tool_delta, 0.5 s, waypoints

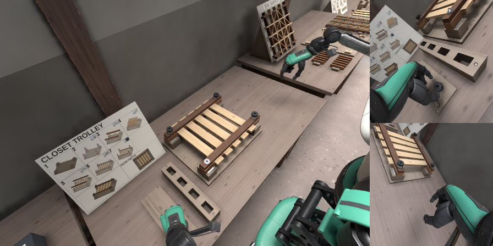R 462 540 760, 0 100 1, -98 0 19, 24, tips 15 20 124, 15 74 125, 7 44 74, -10 41 66, -21 39 60. L -85 705 165, 0 100 0, 35 0 -94, 26, tips 15 -18 124, 15 -76 125, 6 -44 74, -10 -40 66, -21 -39 60. Base. Camera 758, -7 73 68, 99 10 0

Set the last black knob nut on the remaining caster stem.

R500500500500500500501t500499500i500500500m500500500r500500500l500500500 L502500526501499502500t500500500i500500500m500500500r500500500l500500500 B500500500
